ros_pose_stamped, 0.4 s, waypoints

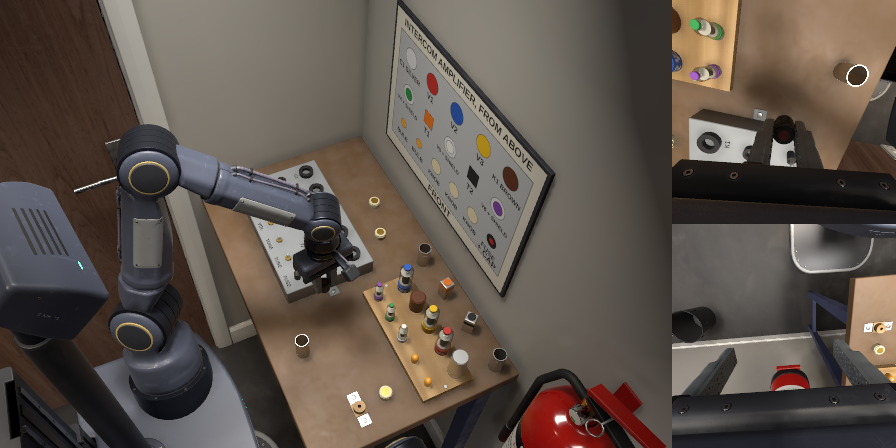R 330 -300 222, 0 1 -100, -3 100 1, 110. L 407 176 115, 0 0 -100, -99 -17 0, 22. Camera 166 -464 1224, 23 56 -80, 92 -39 0
right_pose: {position: {x: 0.3295, y: -0.3005, z: 0.2217}, orientation: {x: -0.014, y: 1.000, z: 0.003, w: 0.002}}
right_gripper: {position: 0.1100}
left_pose: {position: {x: 0.4072, y: 0.1764, z: 0.1149}, orientation: {x: 0.765, y: -0.644, z: 0.002, w: 0.001}}
left_gripper: {position: 0.0216}

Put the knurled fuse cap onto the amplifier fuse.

right_pose: {position: {x: 0.3294, y: -0.3002, z: 0.2218}, orientation: {x: -0.014, y: 1.000, z: 0.002, w: 0.002}}
left_pose: {position: {x: 0.3774, y: 0.2468, z: 0.1209}, orientation: {x: 0.930, y: -0.368, z: -0.002, w: 0.001}}
left_gripper: {position: 0.0000}
